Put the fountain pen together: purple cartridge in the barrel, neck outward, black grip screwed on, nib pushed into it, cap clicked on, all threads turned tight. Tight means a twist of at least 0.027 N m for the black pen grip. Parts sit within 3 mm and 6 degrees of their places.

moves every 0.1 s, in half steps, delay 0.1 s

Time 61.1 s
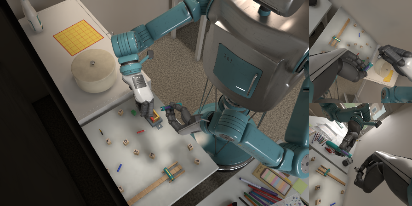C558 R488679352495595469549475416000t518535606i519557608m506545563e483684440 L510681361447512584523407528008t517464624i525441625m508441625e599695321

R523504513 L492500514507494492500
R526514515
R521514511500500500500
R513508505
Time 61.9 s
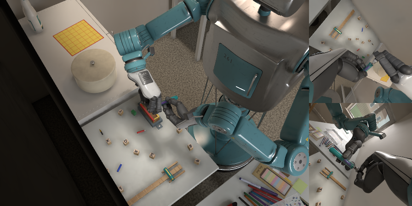C558 R493680355495595468554475420000t518535606i519557608m506545563e483686442 L508681364444511582517404524008t517464624i525441625m508441625e597695321

R502500501498500504500
R502500501496502505500
R501502503493506506500
R501502503493506508500
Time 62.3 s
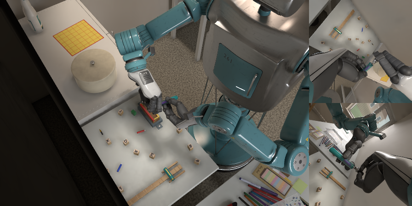C558 R494680355493594466554475420000t518535606i519557608m506545563e483688443 L509681364444511582517404524008t517464624i525441625m508441625e597695321

R503502503495504507500
R505504504
R507504505
R509502506
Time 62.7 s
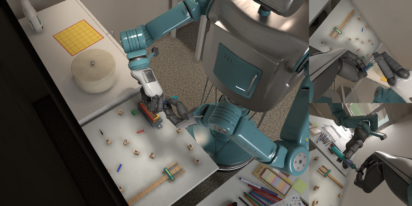C558 R494681356488592464553475419000t518535606i519557608m506545563e483689444 L509682364444511582517404524008t517464624i525441625m508441625e597695321

R509502506
R509502506
hold
R504502502500500500500
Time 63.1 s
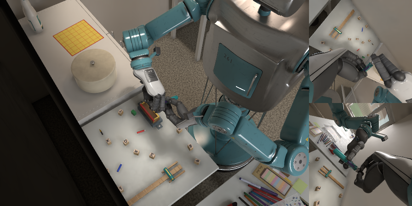C558 R496681357488592463553475419000t517535606i519557608m506545563e483689445 L509682364445511583517404524008t516464624i525441625m507441625e597695321

R502502501
hold
Rt501505499i501494497
R502500501503502503500 L498496499493498495500
R502500501511504509500 L500494500483494489500
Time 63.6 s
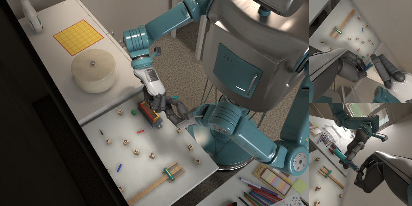C558 R496681357488592464552475419000t517535606i519556608m506545563e482689445 L509682364444511582517404524008t516464624i525441625m507441625e597694321

R502500501520506515500 L499492502470490479500
R503500499529508518500 L498488504456488471500
R503500499532508522500 L498488504453486468500
R503500499529508518500 L498488504457486472500e453412509
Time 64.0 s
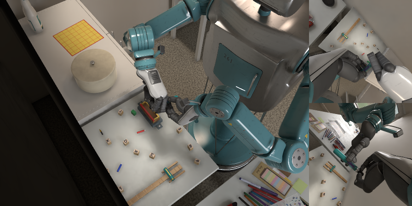C558 R495681358477595480550494414001t517535607i519556607m506545563e482680439 L509681365443539573500412547008t517464624i525441625m507441625e588681321

R503502499521506513500 L499492502469490481500e472430506
R502500501
hold
hold
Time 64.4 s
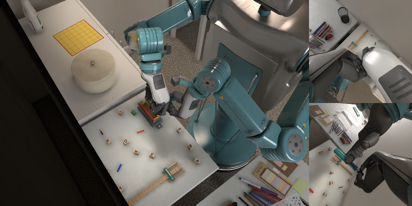C558 R495681358469595492547508412001t517535607i519556607m506545563e483676436 L509681365445557561487422561008t516464624i525441625m507441625e585672322

hold
Rt501503499i501497499
R502500501496500498500t499500500i500499500 L498500499504500502500
R500500500488496493500t500499500i500501500 L499502497511502509500
R500500500477492487500t500498500i499502500 L500504496522506515500
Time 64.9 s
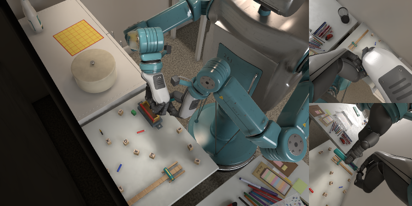C558 R495681358470595490547506412002t517534607i519557608m506545563e483678437 L509681365445556562488421560008t517464624i525441625m507441625e586673321

R500500500464488477500t501498500i500502499 L500508494535512525500
R499500502453486468500t501497501i500503499 L500510494547514532500
R497502503450484465500t501496500i500503500 L500512496553516534500
R497500503448484464500t500498499i499504500m500500501 L500512496553516534500
